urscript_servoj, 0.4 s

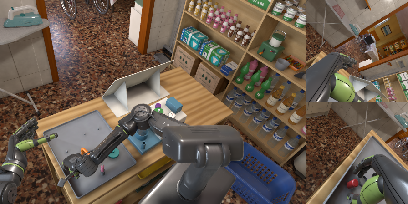R joints 81 -1 -108 85 42 -77 103, 487 97 36, 2 0 -100, 100 -3 2, 43, tips 15 18 124, 24 76 125, 6 76 125, -10 40 66, -21 39 59. L joints 43 58 -16 118 93 -47 92, 483 163 432, 7 -100 0, -97 -7 25, 96, tips 15 12 123, 21 -106 124, 4 -106 125, -13 -107 122, -28 -104 102. Torso joints 475. Base. Camera -7 330 1060, 38 -60 -71, -75 -65 15
servoj([1.4054, -0.0220, -1.8844, 1.4874, 0.7291, -1.3368, 1.7892]) # right
rq_move(140) # right
set_thumb([0.015, 0.018, 0.124]) # right
set_index([0.024, 0.076, 0.125]) # right
set_middle([0.006, 0.076, 0.125]) # right
set_ring([-0.010, 0.040, 0.066]) # right
set_little([-0.021, 0.039, 0.059]) # right
servoj([0.7468, 1.0145, -0.2733, 2.0527, 1.6256, -0.8196, 1.6063]) # left
rq_move(0) # left
set_thumb([0.015, 0.012, 0.123]) # left
set_index([0.021, -0.106, 0.124]) # left
set_middle([0.004, -0.106, 0.125]) # left
set_ring([-0.013, -0.107, 0.122]) # left
set_little([-0.028, -0.104, 0.102]) # left
set_torso([0.475])
set_base([0.000, 0.000, 0.0000])

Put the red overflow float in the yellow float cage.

servoj([1.4060, -0.0218, -1.8856, 1.4886, 0.7279, -1.3365, 1.7915]) # right
rq_move(167) # right
set_thumb([0.015, 0.023, 0.124]) # right
set_index([0.024, 0.071, 0.125]) # right
set_middle([0.006, 0.071, 0.125]) # right
set_base([0.000, 0.000, -0.0001])
